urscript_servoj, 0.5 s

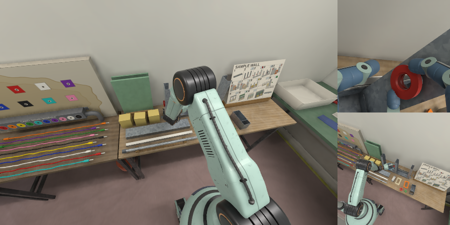R joints -11 51 106 58 -66 61, 632 -66 151, 72 -64 -26, -60 -77 23, 43, tips 0 -29 146, 26 15 147, -26 14 147. Torso joints 311. Base. Head -12 50. Camera 45 194 759, 63 -13 -77, -21 -98 0
servoj([-0.1976, 0.8955, 1.8554, 1.0126, -1.1487, 1.0594])
rq_move(179)
set_thumb([0.000, -0.029, 0.146])
set_index([0.026, 0.015, 0.147])
set_middle([-0.026, 0.014, 0.147])
set_torso([0.311])
set_base([0.000, 0.000, 0.0000])
set_head([-0.2084, 0.8741])

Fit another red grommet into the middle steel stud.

servoj([-0.1810, 0.9022, 1.8553, 0.9914, -1.1569, 1.0676])
rq_move(206)
set_index([0.011, 0.012, 0.142])
set_middle([-0.010, 0.012, 0.142])
set_base([0.000, 0.000, 0.0001])
